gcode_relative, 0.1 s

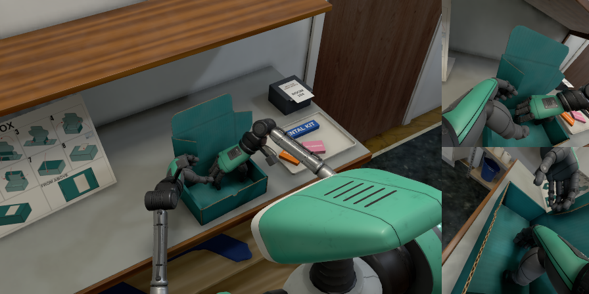R 609 -128 17, 6 0 -100, 17 99 1, 62, tips 15 8 124, 21 86 126, 4 85 125, -12 86 121, -28 88 109. L 600 -27 139, 5 -85 -53, -100 -5 -1, 70, tips 15 -3 124, 21 -87 126, 3 -89 126, -13 -91 121, -28 -92 108. Base. Camera -205 362 1110, 62 -35 -70, -50 -87 -1

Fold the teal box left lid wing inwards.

T1 G91 G1 X0.0 Y0.0 Z0.0 A0.0 B0.0 C0.0 S58.8
T2 G91 G1 X7.9 Y-2.7 Z-0.1 A0.0 B0.0 C0.0 S71.2
T2 M100 (index) -0.1 -1.9 -0.1
